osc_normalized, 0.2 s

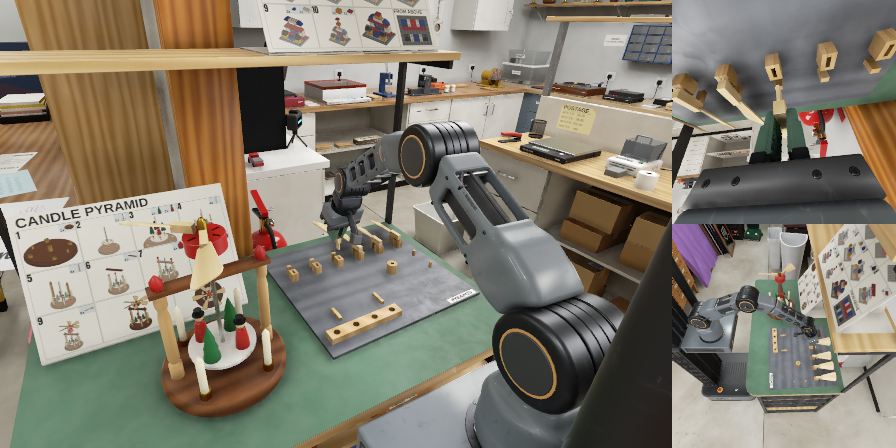R 706 -48 109, 39 2 -92, -5 100 0, 11. Base. Camera -103 389 622, 78 -42 -47, -47 -88 2

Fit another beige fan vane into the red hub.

[-0.026, 0.037, 0.094, 0.000, 0.000, 0.000, 1.00, 0.000, 0.000, 0.000]
